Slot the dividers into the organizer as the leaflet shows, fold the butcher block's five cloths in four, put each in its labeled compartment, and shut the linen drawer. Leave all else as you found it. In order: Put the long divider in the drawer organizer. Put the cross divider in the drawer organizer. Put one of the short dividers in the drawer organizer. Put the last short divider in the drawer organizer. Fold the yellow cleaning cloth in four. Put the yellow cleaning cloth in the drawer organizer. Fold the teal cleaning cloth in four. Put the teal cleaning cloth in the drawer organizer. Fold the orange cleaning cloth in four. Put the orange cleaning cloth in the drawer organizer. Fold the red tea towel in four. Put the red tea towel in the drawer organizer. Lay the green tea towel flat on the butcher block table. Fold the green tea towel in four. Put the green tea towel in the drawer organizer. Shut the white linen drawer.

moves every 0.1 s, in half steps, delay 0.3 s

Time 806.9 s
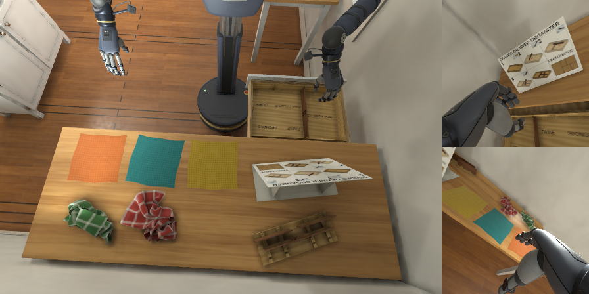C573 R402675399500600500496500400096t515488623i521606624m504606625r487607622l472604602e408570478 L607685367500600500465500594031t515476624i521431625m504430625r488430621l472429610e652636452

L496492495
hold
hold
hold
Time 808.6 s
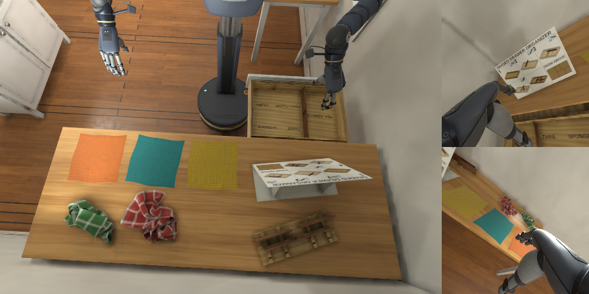C573 R402675399500600500496500400096t515488623i521606624m504606625r487607622l472604602e407571478 L605681363500600500472500596096t515512623i523396625m506394625r490460567l479462560e650636449

B530500499
B538500499
B544500499
B550500499
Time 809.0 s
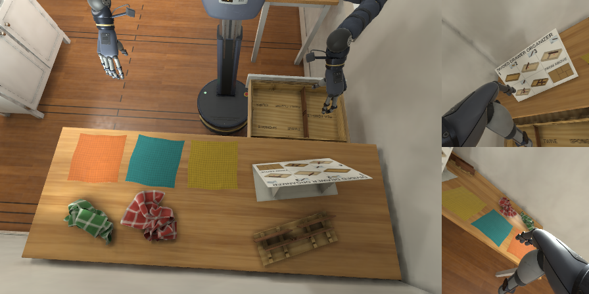C573 R401675393500600500496500400096t515488623i521606624m504606625r487607622l472604602e407570473 L605680357500600500472500596096t515512623i523396625m506394625r490460566l479461559e650636444

B555500499
B560500499
B565500499
B568500498
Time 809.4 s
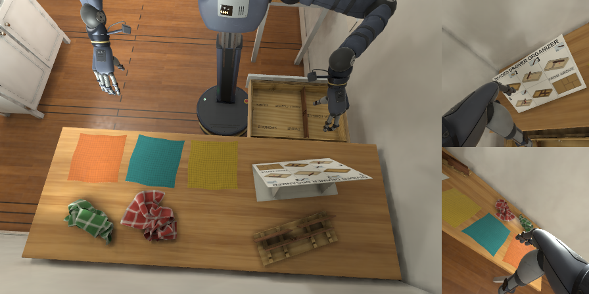C573 R400675373500600500496500400096t515488623i521606624m504606625r487607622l472604602e406571455 L604680336500600500472500596096t515512623i523396625m506394625r490460566l479461559e649636425

B570500498
B572500498
B573500499
B573500498
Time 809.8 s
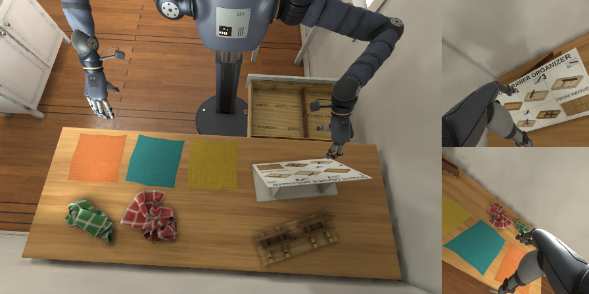C573 R399675345500600500495500400096t515488623i521606624m504606625r487607622l472604602e405571428 L602680308500600500473500596096t515512623i523396625m506394625r490460566l479461559e648636397

B572500498
B570500498
B567500499
B564500499
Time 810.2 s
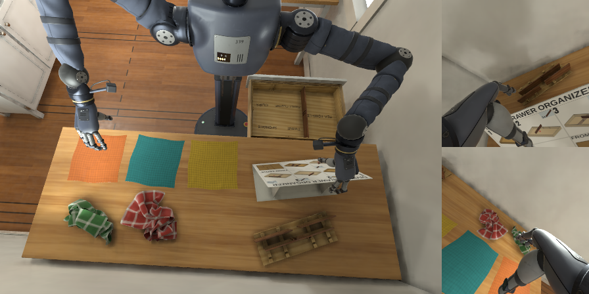C573 R397675315500600500495500400096t515488623i521606624m504606625r487607622l472604602e404571398 L600680276500600500473500596096t515512623i523396625m506394625r490460566l479461559e646636366

B560500499
B555500499
B549500499
B543500499
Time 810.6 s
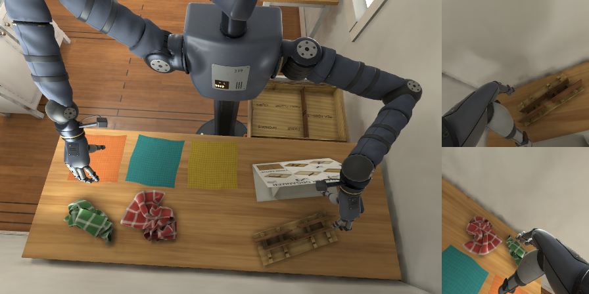C573 R395676286500600500494500400096t515488623i521606624m504606625r487607622l472604602e402570369 L598681247500600501473499596096t515512623i523396625m506394625r490460566l479461559e644636336

B536500499
B529500499
B521500500
B514500500
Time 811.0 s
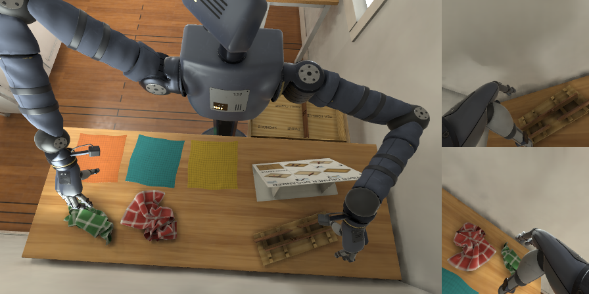C573 R393676266500600500494500400096t515488623i521606624m504606625r487607622l472604602e401570348 L596681226500600501474499596096t515512623i523396625m506394625r490460566l479461559e643636314

hold
hold
hold
hold
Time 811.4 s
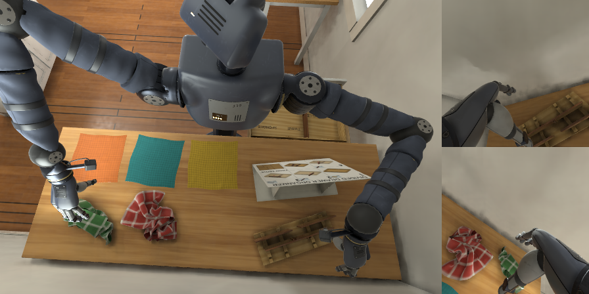C573 R393676258500600500494500400096t515488623i521606624m504606625r487607622l472604602e400570338 L595681218500600501474499597096t515512623i523396625m506394625r490460566l479461559e642636304

L500500500
hold
hold
hold
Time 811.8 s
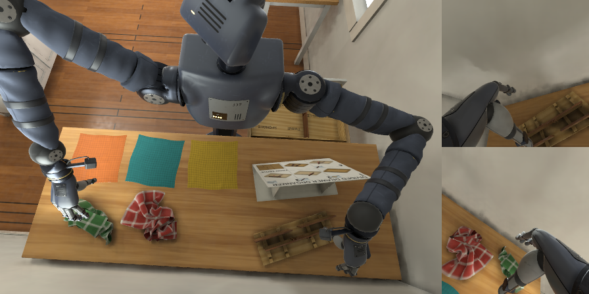C573 R393675259500600500494500400096t515488623i521606624m504606625r487607622l472604602e400570338 L596680219500600500474500597096t515512623i523396625m506394625r490460566l479461559e642636304

hold
L501512503t500497501i500503501m500504500
L500528500t500489501i500512500m500512500
L501544498t500488501m500512500
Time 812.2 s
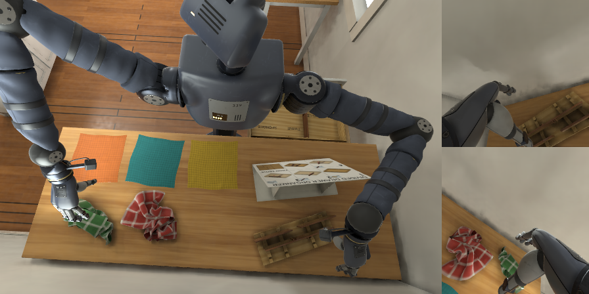C573 R393675259500600500494500400096t515488623i521606624m504606625r487607622l472604602e400571338 L596681219500600500474500597096t515512623i523396625m506394625r490460566l479461559e642636304

L499556497500498500500t500488500i501509499m500512500
L500572500t500489500i501510500m500512500
L499582502t500487500i500513500m500512500
L500590500500498500500t500486500i500512500m500512500
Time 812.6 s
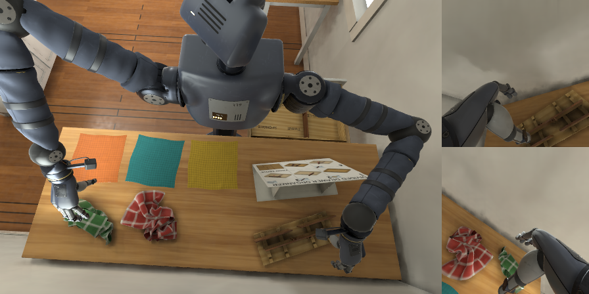C573 R393675259500600500494500400096t515488623i521606624m504606625r487607622l472604602e400570338 L596687219500600501474499596080t515501624i523408625m506405625r490460566l479461559e642637304

L500592500t500488500i500512500m500512500
L500592500t500490500i500505500m500510500
L500588500497498501500t500498500i500505500m500505500e492520487
L500576500t500498500i500503500m500503500
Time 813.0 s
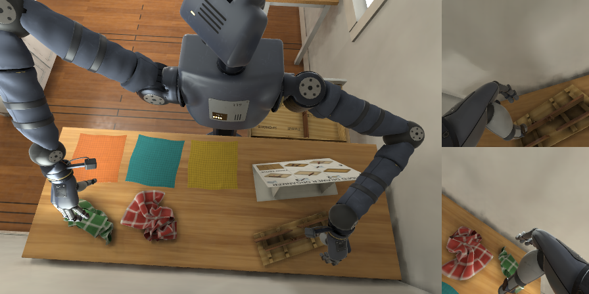C573 R393675259500600500494500400096t515488623i521606624m504606625r487607622l472604602e400571338 L596705219500600501472499596051t515486624i524421625m506420625r490460566l479461559e641642303

L500558500t500501500i500501500m500501500
L499544502t500493499i499503499m500504499r500500499l500500499
L502534501t500497500i500501500m500501500r500499500l501500500
L500526500t500494499i500503499m500502499
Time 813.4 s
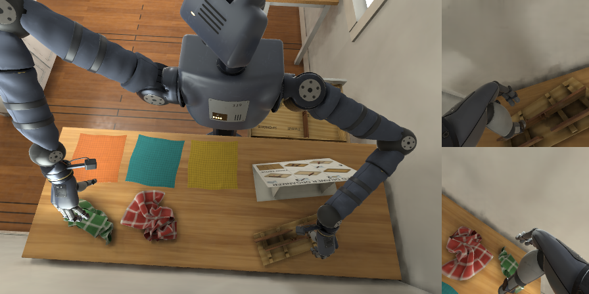C573 R393675259500600500494500400096t515488623i521606624m504606625r487607622l472604602e400571338 L596723219500600500471500596038t515481624i524428625m506428625r490460566l479461559e640647300

L500518500t500501500i500499500m500499500r500500501l500500501
L499510502
hold
Lm500499501
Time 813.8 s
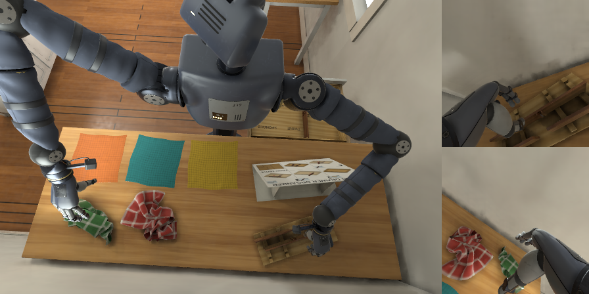C573 R393675259500600500494500400096t515488623i521606624m504606625r487607622l472604602e400571338 L596730219500600500471500596031t515476624i524430625m506430625r490459566l479461559e638650299

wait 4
L501498498
hold
hold
hold
Le497494493
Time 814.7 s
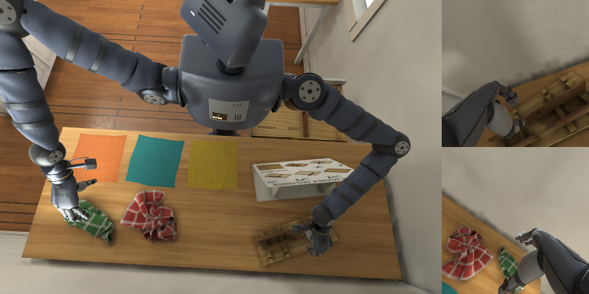C573 R393675259500600500494500400096t515488623i521606624m504606625r487607622l472604602e400571338 L595730219500600500471500596034t515478624i523428625m506428626r490460566l478461560e638650299

Le498482489
Le497472483
Le495474482
Le495470482
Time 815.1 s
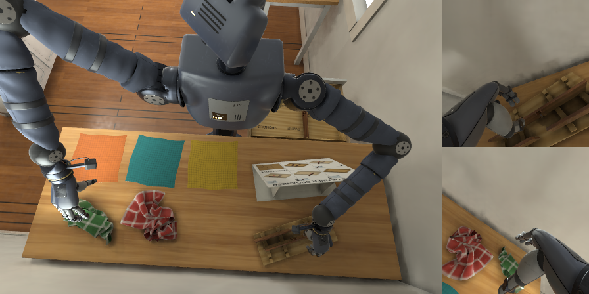C573 R393675259500600500494500400096t515488623i521606624m504606625r487607622l472604602e400570338 L596730219500600500471500596034t515478624i523428625m506428626r490460566l478461560e638650298

Le493470481
Le492470480
Le490470479
L500500500e488470478
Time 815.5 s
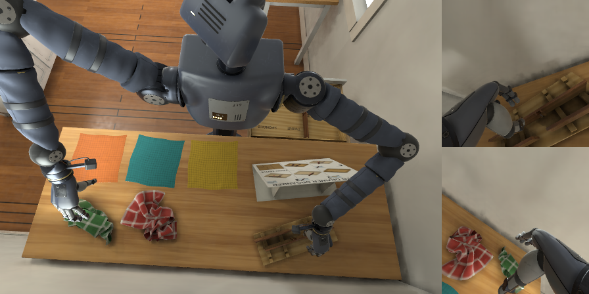C573 R393675259500600500494500400096t515488623i521606624m504606625r487607622l472604602e400570338 L596730219500600500471500596034t515478624i523428625m506428626r490460566l478461560e637644295

Le488468478
Le489472481
hold
hold
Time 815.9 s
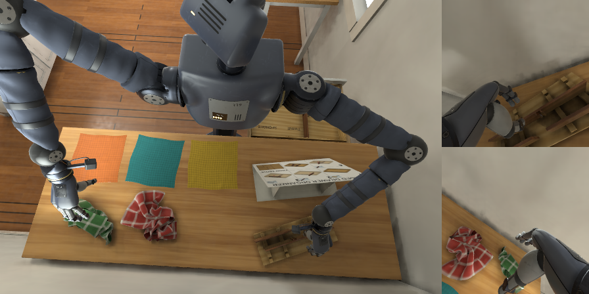C573 R393675259500600500494500400096t515488623i521606624m504606625r487607622l472604602e400571338 L596731219500600500471500596034t515478624i523428625m506428626r490460566l478461560e635635290

hold
hold
L500514500
L500528500e498524499
L500542500e497538498
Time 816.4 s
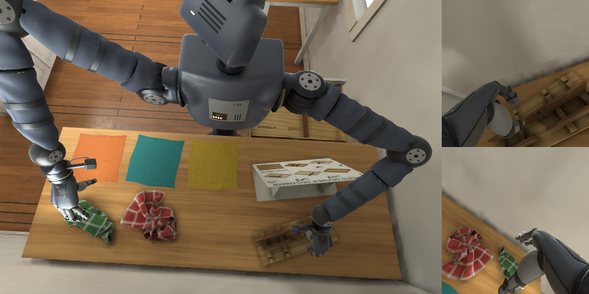C573 R393675259500600500494500400096t515488623i521606624m504606625r487607622l472604602e400570338 L596730219500600500471500596034t515478624i523428625m506428626r490460566l478461560e634634289

L502550501e493544496
L500550500e494544498
L500542500e494536498
L500524500e497522501
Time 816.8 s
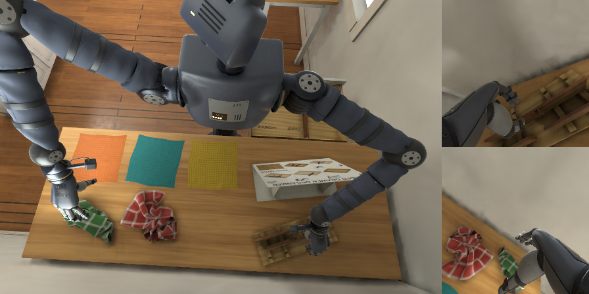C573 R393676259500600500494500400096t515488623i521606624m504606625r487607622l472604602e400571338 L596736219500600500471500596034t515478624i523428625m506428626r490460566l478461560e634638288

L499508502500500500500
hold
hold
L500512500
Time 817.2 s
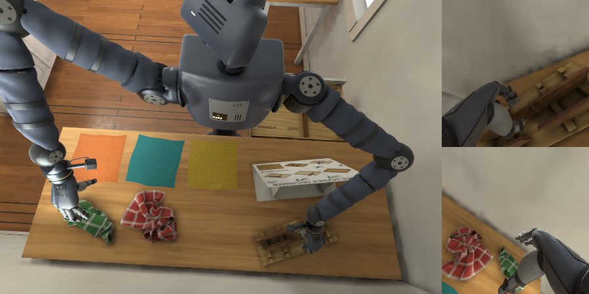C573 R393675259500600500494500400096t515488623i521606624m504606625r487607622l472604602e400571338 L596745219500600500471500596034t515478624i523428625m506428626r490460566l478461560e632645288

L500524500
L500530500
L501526498
L500522500
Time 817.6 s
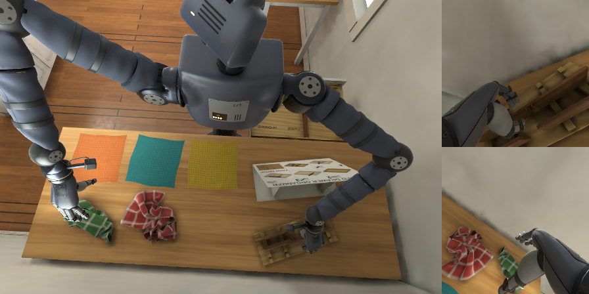C573 R393675259500600500494500400096t515488623i521606624m504606625r487607622l472604602e400571338 L595746219500600500471500596034t515478624i523428625m506428626r490460566l478461560e632647287

L500514500
hold
hold
hold
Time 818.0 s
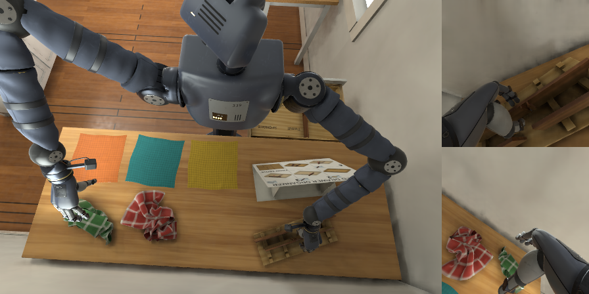C573 R393675259500600500494500400096t515488623i521606624m504606625r487607622l472604602e400571338 L596751219500600500471500596034t515478624i523428625m506428626r490460566l478461560e630649286

L500500500t500496501i500503501m500505500
hold
Lt500496500i500504500m500506500
Lt500494500i500506500m500506500
Lt500494500i500506500m500506500
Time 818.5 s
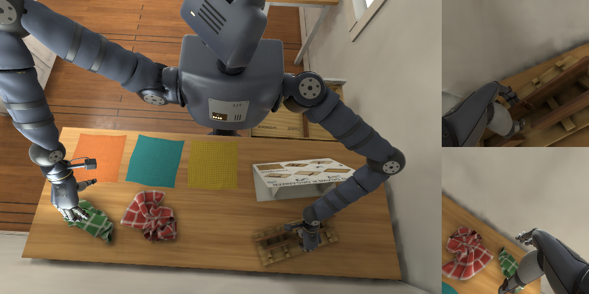C573 R393675259500600500494500400096t515488623i521606624m504606625r487607622l472604602e400571338 L595752219500600500471500596031t515476624i523430625m506431626r490460566l478461560e630650286

Li500505500m500506500
Lt500495500i500506500m500506500
Lt500495500i500506500m500506500
Lt500495500i500506500m500506500
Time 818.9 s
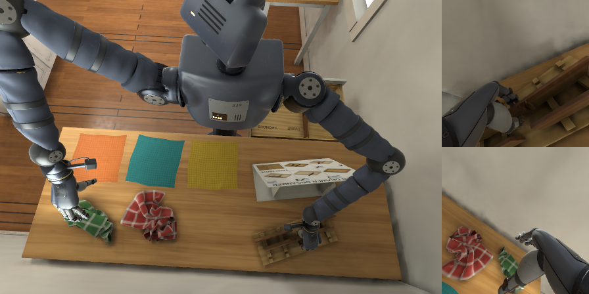C573 R393675259500600500494500400096t515488623i521606624m504606625r487607622l472604602e400571338 L595752219500600500471500596016t515469625i523437626m506439626r490460566l478461560e630650286

Lt500494500i500506500m500506500
Lt500494500i500506500m500505500
Lt500498499i500504500m500502499
Lt501484494i499507497m499508495r500500498l501500499
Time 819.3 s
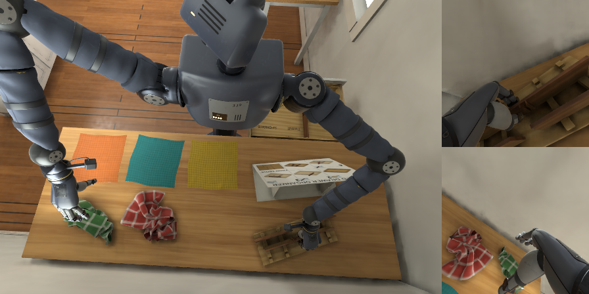C573 R393675259500600500494500400096t515488623i521606624m504606625r487607622l472604602e400571338 L595752219500600500471500596005t515464625i523444626m506445626r490460566l478461560e630650286

Lt503471486i497512493m499514491r500500497l501500497
Lt505462479i496516491m499518488
Lt505464480m498518489r500500497l501500497
Li496518492m497519489r500500497l500500498
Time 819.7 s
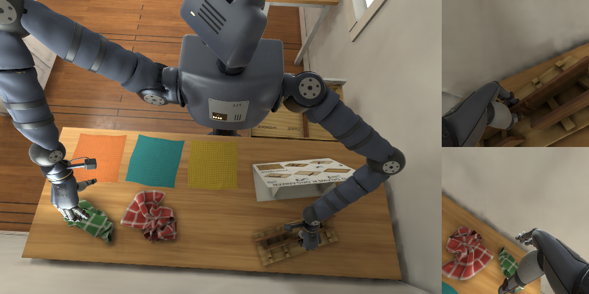C573 R393675259500600500494500400096t515488623i521606624m504606625r487607622l472604602e400571338 L595752219500600500471500596001t515463625i524447626m506447626r490460565l479461559e630650286

Lr500500497l500500498
Lt505465481r500500497l500500498
hold
Lm499520488r500500497l500499498
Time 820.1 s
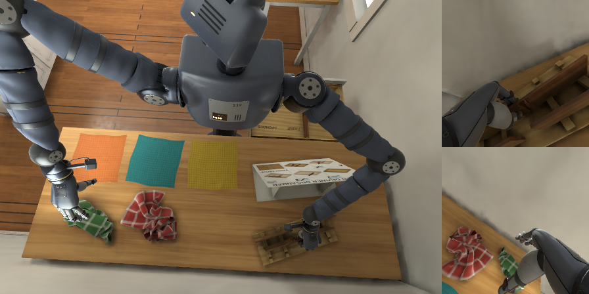C573 R393675259500600500494500400096t515488623i521606624m504606625r487607622l472604602e400571338 L595752219500600500471500596000t515461624i523446625m506446626r490460562l479461556e630650286

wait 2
L500486500r499499499l500499498
L500472500
L500460500
L502452501r500499499l500499499
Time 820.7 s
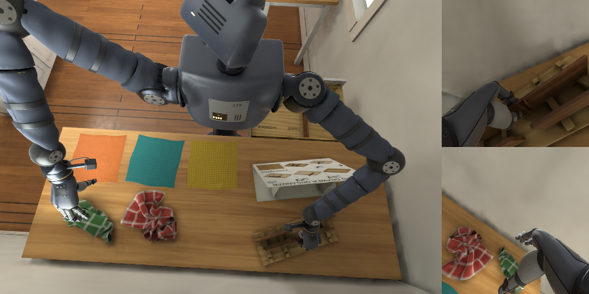C573 R393675259500600500494500400096t515488623i521606624m504606625r487607622l472604602e400571338 L595752219500600500471500596000t515461624i523446625m506446626r491460558l479460553e630649286

L500442500e514466512
L499434502
L500424500i496518491r500498499
L500418500
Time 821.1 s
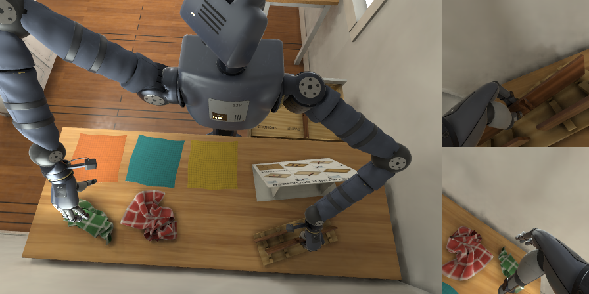C573 R393675259500600500494500400096t515488623i521606624m504606625r487607622l472604602e400571338 L596744219500600500471500596000t515461624i523446626m506447626r490459557l478459551e633646288

L497412501500502500500
L497408505500504500500i492515493e519466529
L496406507500506500500e517466528
L494408506502508501500
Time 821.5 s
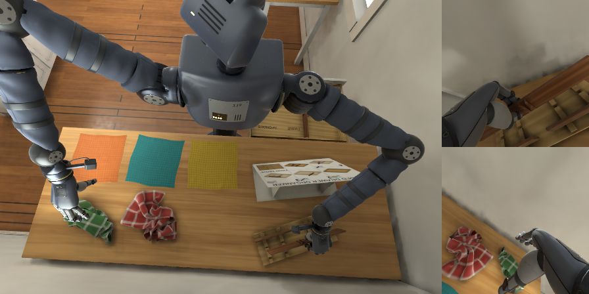C573 R393676259500600500494500400096t515488623i521606624m504606625r487607622l472604602e400571338 L596729219500600500471500596000t515461624i528448625m506446626r490457556l478458551e637639293

L494408506502510501500t507465481i494517491
L493410507500510500500
L493416507500510500500
L494426508501508498500
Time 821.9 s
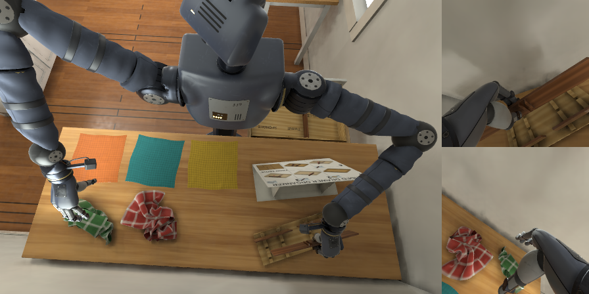C573 R393675259500600500494500400096t515488623i521606624m504606625r487607622l472604602e400570338 L595709220500600500475500597000t514461624i525447625m506446626r490457556l478458551e640632300

L496434507500508500500
L495442504500506500500t503465481i499521490m499516490
L495452504500506500500
L496460502
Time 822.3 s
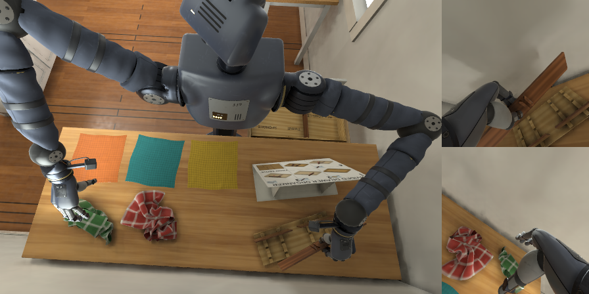C573 R393675259500600500494500400096t515488623i521606624m504606625r487607622l472604602e400570338 L593691221500600500482500598000t517461624i520445625m506449625r490457556l478458551e643629305

L498466503500504500500
L498470503t502465482i496519491
L499482502502502501500
hold
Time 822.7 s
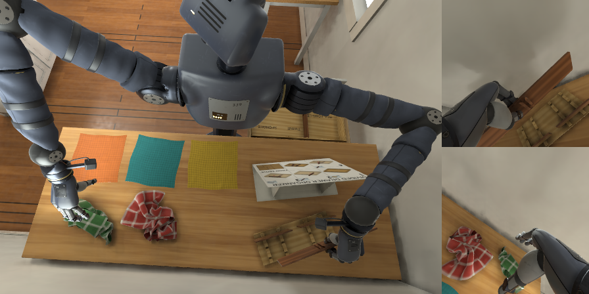C573 R393675259500600500494500400096t515488623i521606624m504606625r487607622l472604602e400570338 L592680222500600499486501599000t517461624i523445625m506449625r490457556l478458551e643627307

L500500500
hold
hold
Lt501464481 B497500500
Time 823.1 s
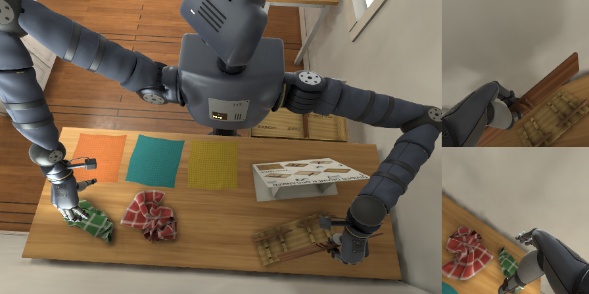C573 R393675259500600500494500400096t515488623i521606624m504606625r487607622l472604602e400570338 L592676223500600500488500599000t517462624i525446625m506448625r490457556l478458551e643627308

B490500500
B483500500
B476500500
B469500500
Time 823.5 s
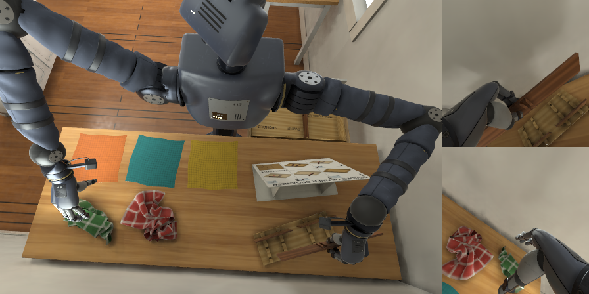C573 R393676259500600500494500400096t515488623i521606624m504606625r487607622l472604602e400570338 L592677223500600500488500599000t517462624i525447625m506448625r490457556l478458551e643627308

B462500500
B457500500
B451500500
B446500499
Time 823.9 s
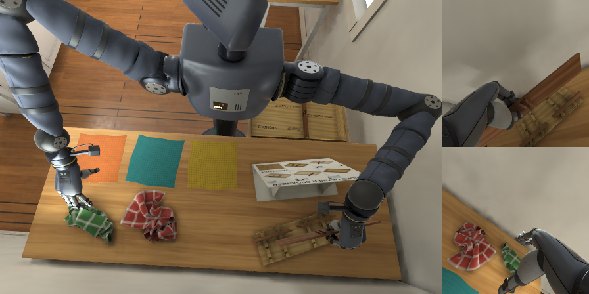C573 R393676271500600500494500400096t515488623i521606624m504606625r487607622l472604602e400570348 L593677234500600500488500599000t517462624i525447625m506448625r490457556l478458551e644627318

B441500499
B437500499
B434500500
B431500500
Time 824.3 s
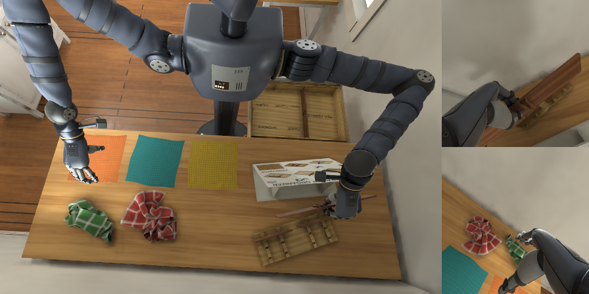C573 R394676292500600500494500400096t515488623i521606624m504606625r487607622l472604602e402570368 L594677256500600500488499599000t517462624i525447625m506448625r490457556l478458551e645627338

B429500500
B427500500
B426500500
B426500499
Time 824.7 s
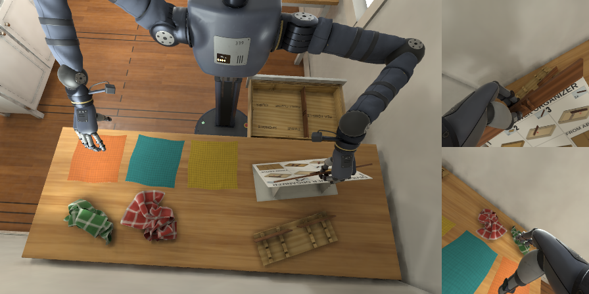C573 R396675321500600500494500400096t515488623i521606624m504606625r487607622l472604602e403570396 L595677285500600500488500599000t515462624i525447625m506448625r490457556l478458551e647627366

B427500499
B428500499
B430500500
B433500500
